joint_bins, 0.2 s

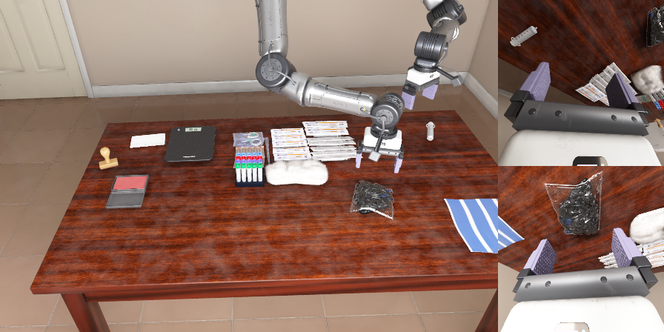R joints 31 26 -40 76 38 -89 77, 538 -247 149, -1 0 -100, -76 -65 1, 94. L joints 44 16 -68 95 46 -97 67, 448 21 224, 0 0 -100, 0 -100 0, 94. Torso joints 538. Base. Camera 1131 -1071 890, -66 43 -61, 57 82 -4

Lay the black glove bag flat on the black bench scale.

128 121 126 109 124 143 122 255 128 128 128 128 128 128 128 255 128 128 128 128
